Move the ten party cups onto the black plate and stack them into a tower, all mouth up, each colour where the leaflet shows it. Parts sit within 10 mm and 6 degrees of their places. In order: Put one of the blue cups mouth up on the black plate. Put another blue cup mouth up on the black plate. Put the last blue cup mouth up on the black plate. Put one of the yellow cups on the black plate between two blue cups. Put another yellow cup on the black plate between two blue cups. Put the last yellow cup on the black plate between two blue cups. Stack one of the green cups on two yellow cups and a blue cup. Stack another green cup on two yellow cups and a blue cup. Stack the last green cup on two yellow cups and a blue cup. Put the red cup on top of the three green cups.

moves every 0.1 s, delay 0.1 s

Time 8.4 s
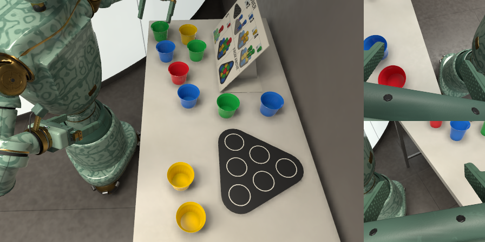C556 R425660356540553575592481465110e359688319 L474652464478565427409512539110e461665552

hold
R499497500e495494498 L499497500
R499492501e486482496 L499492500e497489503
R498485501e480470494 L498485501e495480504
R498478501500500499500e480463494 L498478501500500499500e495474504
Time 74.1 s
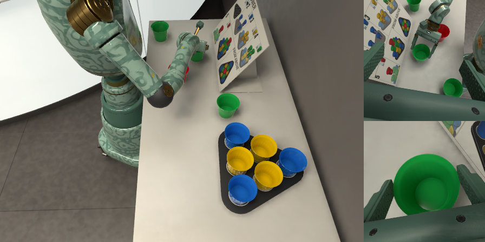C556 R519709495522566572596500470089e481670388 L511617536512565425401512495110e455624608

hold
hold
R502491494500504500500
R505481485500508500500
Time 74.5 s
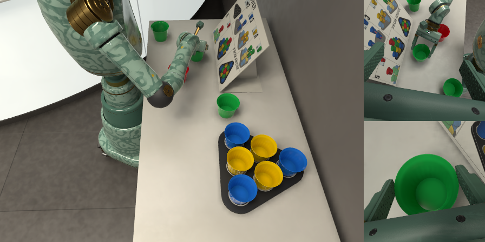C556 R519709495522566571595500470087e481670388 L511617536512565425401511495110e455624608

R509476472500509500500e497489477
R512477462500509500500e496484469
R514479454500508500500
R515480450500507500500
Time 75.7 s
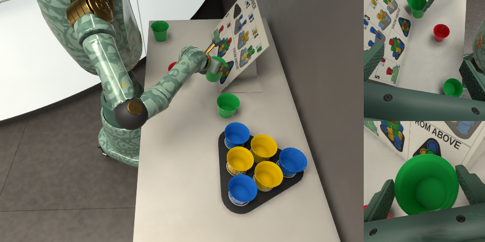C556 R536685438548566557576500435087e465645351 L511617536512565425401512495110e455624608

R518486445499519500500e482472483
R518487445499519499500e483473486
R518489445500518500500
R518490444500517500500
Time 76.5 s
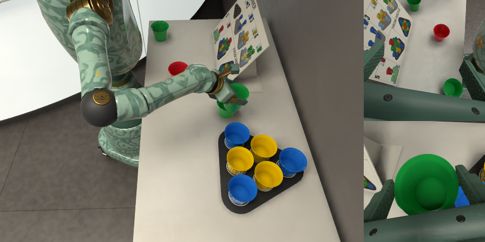C556 R550676392570566528537500407087e452624341 L511617536512565425401511495110e455623608

R517498443499514500500
R516501444499514500500
R515506449499515499500
R513511457499515499500
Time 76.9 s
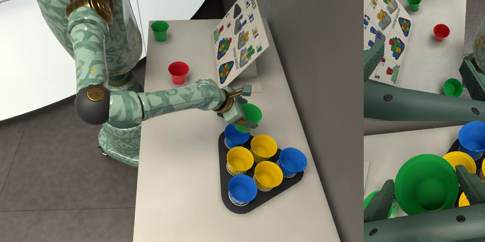C556 R557676368574566513518500402087e450620340 L511617536512565425401512495110e455623608

R508515471500513500500
R504515484500509500500
R501510495500505500500
R500503499
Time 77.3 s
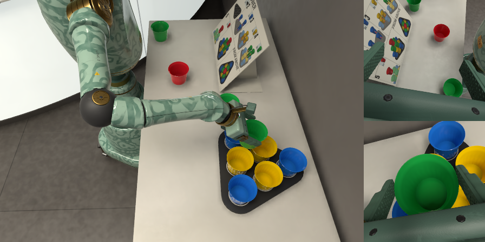C556 R560682357575566502502500400087e451624340 L511617536512565425401512495110e455623608

hold
hold
hold
R499507500
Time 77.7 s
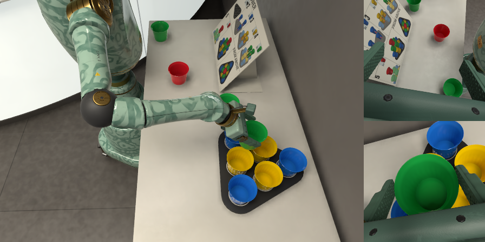C556 R560682357575566501501500400087e452625341 L511617536512565425401512495110e455623608

R499514500
R499514500
R499509500
R499504499
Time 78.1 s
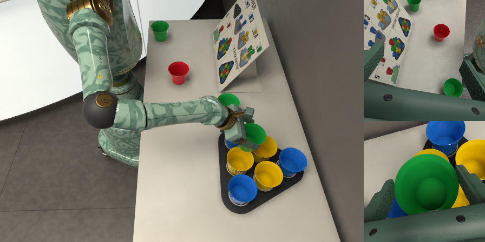C556 R560686357575566501501500400087e452627341 L511617536511565425401511495110e455623608

R499502500500500500515
hold
hold
R500500500
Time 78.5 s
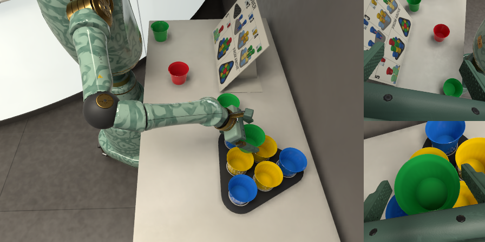C556 R560687357575566501501500400102e452627341 L511617536512565425401512495110e455623608

hold
hold
hold
R500487500
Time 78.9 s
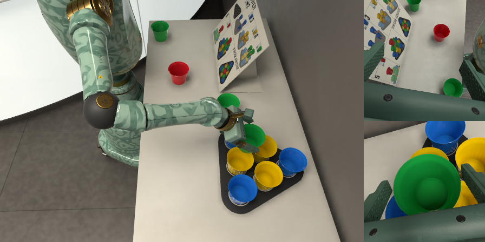C556 R560688357575566501501500400102e452627341 L511617536512565425401511495110e455623608

R499476502499499500500
R497475508499494500500
R494482519500487500508
R489488534500483500500
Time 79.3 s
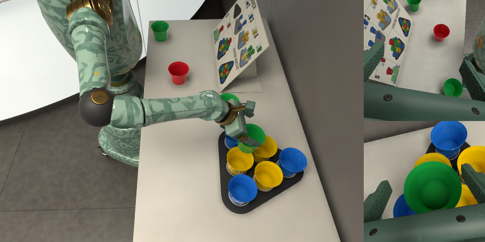C556 R559680360575566505507499400102e451623340 L511617536512565425401512495110e455623608

R484491548500482500500
R481495556500483501500
R480498559501484501500
R480500559501485500500
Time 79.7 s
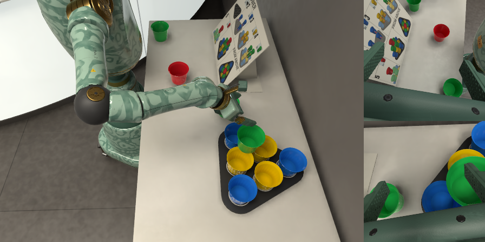C556 R553677380571567522531499405110e450620340 L511617536511565425401511495110e455623608

R479502558500485500500
R479503557500485500500
R479505557501485501500
R478506557501485501500e513520507
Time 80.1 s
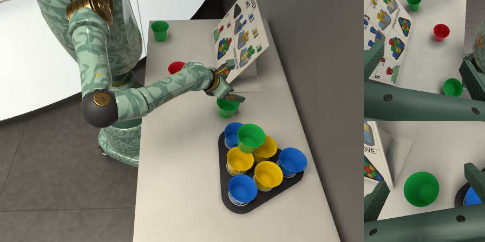C556 R545678404565567537550499413110e452625341 L511617536511565425401511495110e455623608

R477507557500484500500e515521509
R477508556500483500500
R476509555501482500500
R475510554501481500500
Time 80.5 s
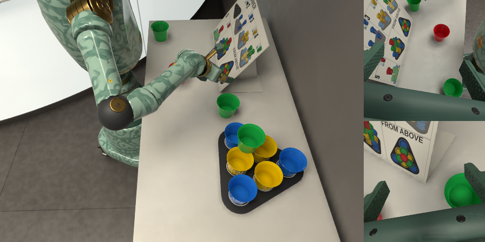C556 R536681427554567551569499427110e458635345 L511617536512565425401512495110e455623608

R474511554500480500500
R472512554500480500500
R471512552501480500500
R470512551501481500500
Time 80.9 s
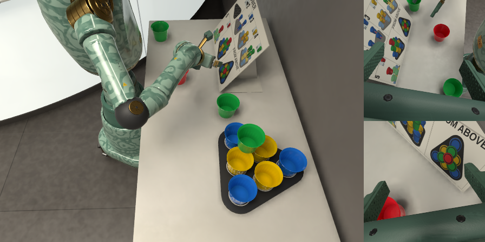C556 R525686450538567564586499450110e466646352 L511617536512565425401511495110e455623608

R469510550501481500500e522519526
R468509550501482500500
R467508549500484500500
R466506549500486500500
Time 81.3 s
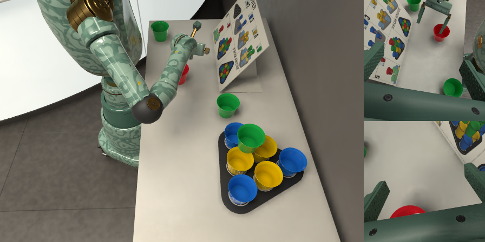C556 R512691471520566572597499474110e474655363 L511617536512565425401511495110e455624608

R465504548500487500500
R465503548500488500500
R465502547500489500500
R465501547501490500500
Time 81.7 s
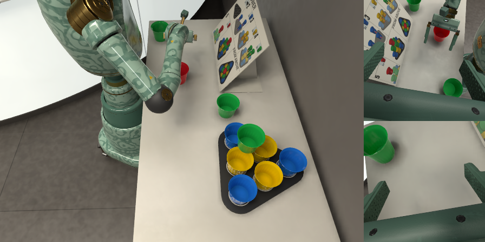C556 R498693492506567574600499492110e481663378 L511617536512565425401511495110e455624608

R465501546500491501500
R464502546500490501500
R465503546500490500500
R469505542500489500500
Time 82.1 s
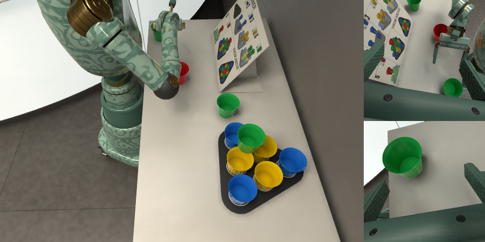C556 R484694512495567574600500507110e486670397 L511617536511565425401511495110e455624608

R473507536500488500500
R482508525501489500500
R490508514501491500500
R496505505
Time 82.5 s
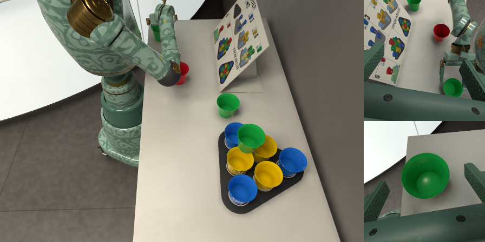C556 R474697525484566573597500522110e487671413 L511617536512565425401512495110e455624608

R499501501500498500500
hold
hold
R497511506
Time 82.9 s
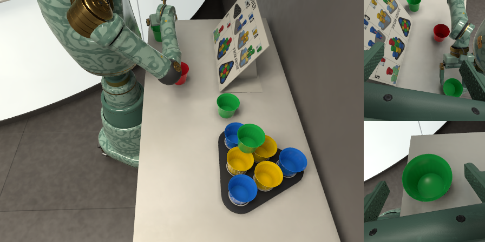C556 R474698526481566572597500526110e488671415 L511617536512565425401512495110e455624608

R495522512
R495524514
R496519512
R497513508
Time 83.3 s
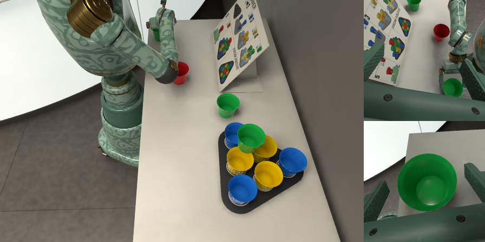C556 R472706531481567572597500526110e485674418 L511617536512565425401511495110e455624608

R498508505
R500504502
R500501501
hold
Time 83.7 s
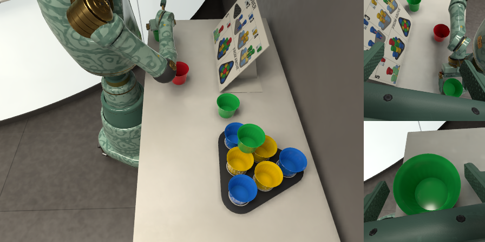C556 R472710533481567572597500525110e483675421 L511617536512565425401512495110e455624608

R500499500500500500472
hold
hold
hold
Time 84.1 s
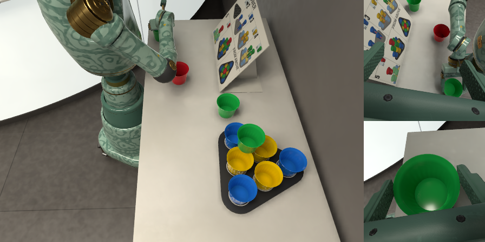C556 R472709533481567572597500525089e483675421 L511617536512565425401512495110e455624608

hold
hold
R503490493500502500500
R508481484500503500500
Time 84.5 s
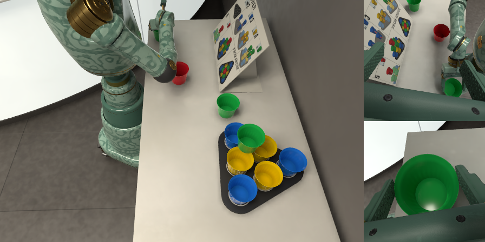C556 R472709532481567572597500525087e483675421 L511617536512565425401511495110e455624608

R515476472500503500500
R519477463
R521478456500499500500
R522480453500497500500
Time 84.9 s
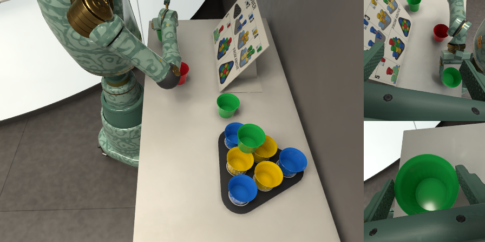C556 R478699520484566573598499522087e487671410 L511617536512565425401512495110e455624608

R523481451500497500500
R523482451500497501500
R524483450500497501500
R524484450500497500500
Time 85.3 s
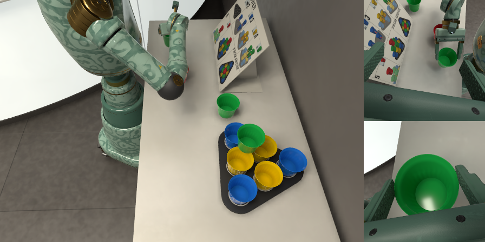C556 R488691500481566573597499525087e490663391 L511617536512565425401512495110e455624608

R523485450500497500500
R524485449
R524485449
R524486449499499500500
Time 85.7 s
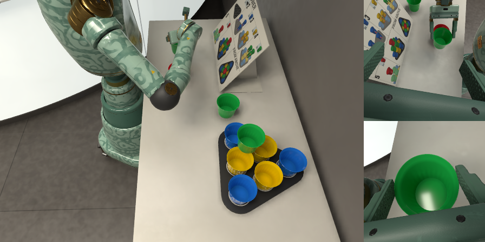C556 R498685479480566572596499528087e487652372 L511617536512565425401512495110e455624608

R523487449
R523487448500500501500
R523487448500502501500
R524488448500503500500
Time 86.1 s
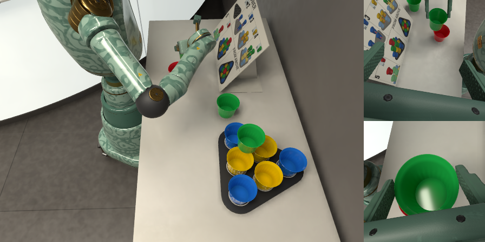C556 R507679457480566572596500528087e479642359 L511617536512565425401512495110e455624608

R523488448500504500500
R523489448500505500500
R522489447500507501500
R522490447500508501500
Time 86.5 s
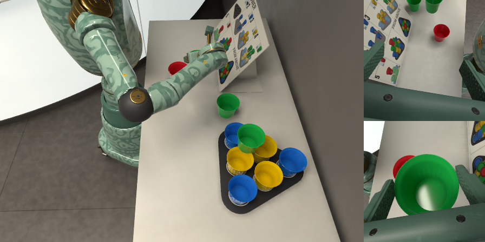C556 R517674436485566573598499521087e471634350 L511617536512565425401512495110e455624608

R522490447500510500500
R522490447500511500500
R521490446499513500500
R521491447499514500500
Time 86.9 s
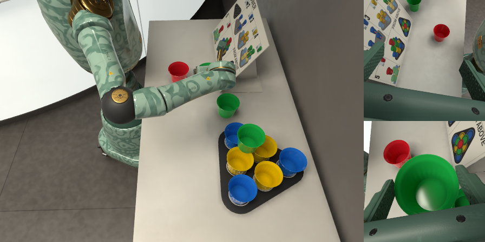C556 R526670413495566575600500506087e463627344 L511617536512565425401512495110e455624608

R521492446500516500500
R521492446500517500500
R521492445499518500500
R522491446499518500500
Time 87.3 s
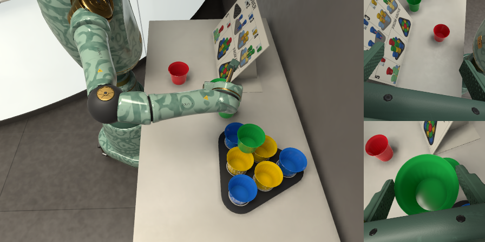C556 R534666390512566574599500483087e456622342 L511617536512565425401512495110e455624608

R522491446500519500500
R523491446500519500500
R523492445499519500500
R524492446499519499500
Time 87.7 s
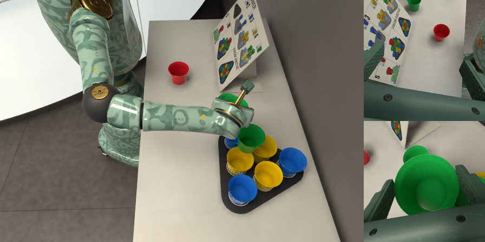C556 R543663368531566568591501458087e454620341 L511617536512565425401512495110e455624608

R525495446499519499500
R526500447499518500500
R526512451500518500500
R524526457499517500500
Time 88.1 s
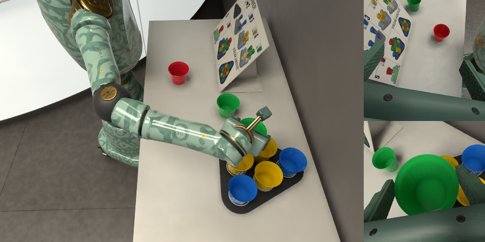C556 R553661345548566558577500436087e459622343 L511617536512565425401512495110e455624608

R517538470499514500500
R511542483499511500500
R505536492499508500500
R502527497499505500500
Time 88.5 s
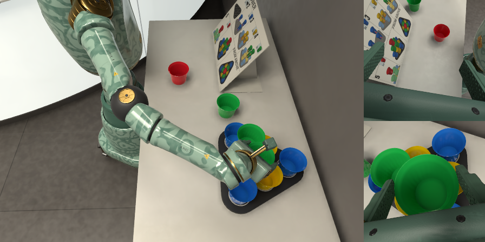C556 R559676334557566548564500423087e467629347 L511617536512565425401512495110e455624608

R501515500
hold
hold
hold
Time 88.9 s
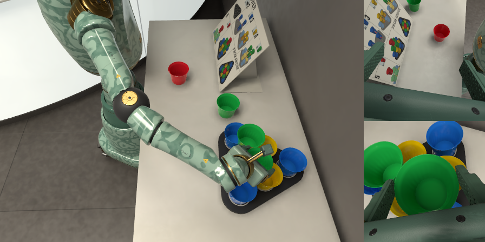C556 R559682333559567546562500421087e468632348 L511617536512565425401511495110e455624608

hold
hold
R498500499
R497501498
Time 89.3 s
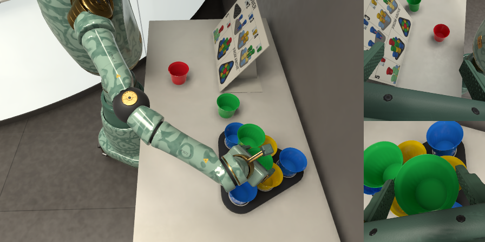C556 R559682333559567546562500421087e468632348 L511617536512565425401512495110e455624608

R498506498
R499512499
R500513500
R500509500
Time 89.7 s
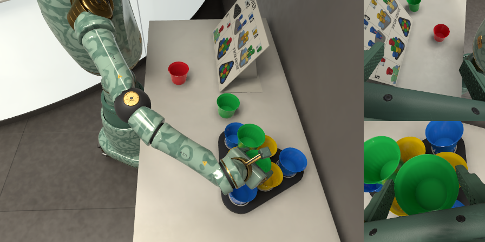C556 R559685332559567546562500421087e469633349 L511617536512565425401512495110e455624608

R500505500
R499502500500500500514
R499500500500500500510
R500500500
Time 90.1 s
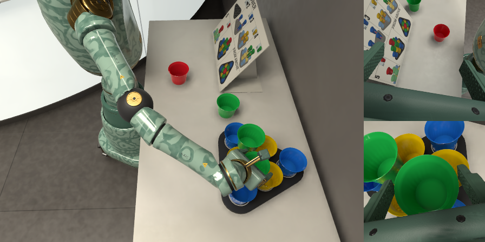C556 R559687332559566546562500421100e470634350 L511617536512565425401512495110e455624608

hold
hold
hold
R499487500
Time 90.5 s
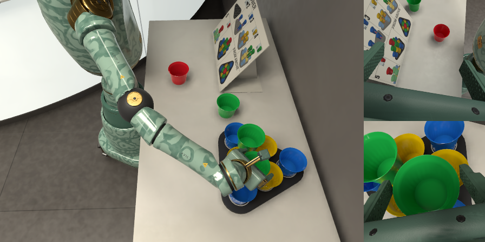C556 R559687332559567546562500421097e470635350 L511617536512565425401511495110e455624608

R499476502
R498473514e480482485
R498479529500499500513
R496484541500498501500
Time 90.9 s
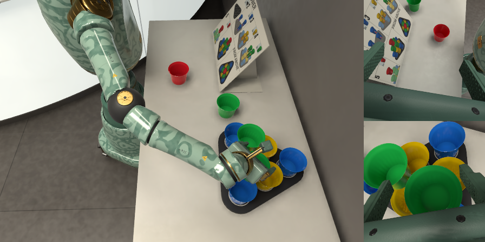C556 R559679336559567546562500421097e465630346 L511617536511565425401511495110e455624608

R494487548499498501500
R493490551499499501500
R492492552
R491495552500501501500
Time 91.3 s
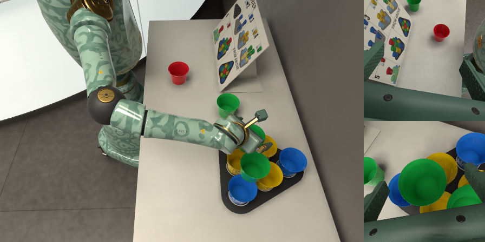C556 R557674356557568546563499422110e456623342 L511617536511565425401511495110e455624608

R489498551
R487502550501502500500
R485507548501503499500
R484514546501503499500
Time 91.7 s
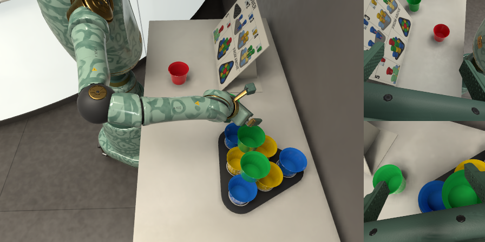C556 R552674377558569544561500421110e452620340 L511617536511565425401511495110e455623608

R483521544501502499500
R484527540502501499500
R484531537
R486532532502500499500
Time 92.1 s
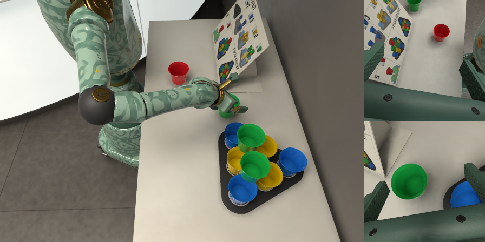C556 R546684394560567543559500419110e452622340 L511617536511565425401511495110e455623608

R490530527
R495525519501500499500
R499519513
R501511506
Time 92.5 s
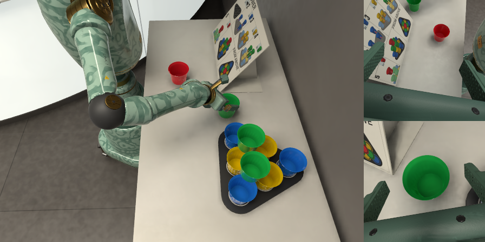C556 R543696405561566545559500419110e455630342 L511617536512565425401512495110e455623608

hold
hold
hold
hold
